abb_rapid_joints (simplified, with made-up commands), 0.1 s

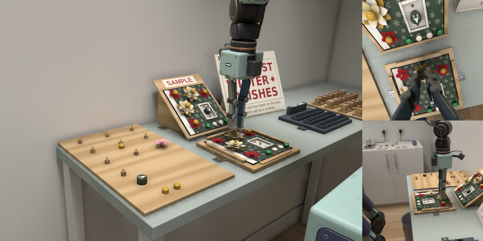R joints 30 46 -2 90 2 44 -29, 501 -285 63, 0 0 -100, -7 -100 0, 13. Torso joints 372. Base. Camera 1 422 363, 66 -67 -34, -70 -71 4
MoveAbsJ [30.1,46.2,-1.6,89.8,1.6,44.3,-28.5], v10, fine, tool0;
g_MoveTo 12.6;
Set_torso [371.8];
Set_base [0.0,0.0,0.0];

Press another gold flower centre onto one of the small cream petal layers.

MoveAbsJ [30.1,46.4,-1.6,89.8,1.7,44.1,-28.6], v20, fine, tool0;
g_MoveTo 0.0;
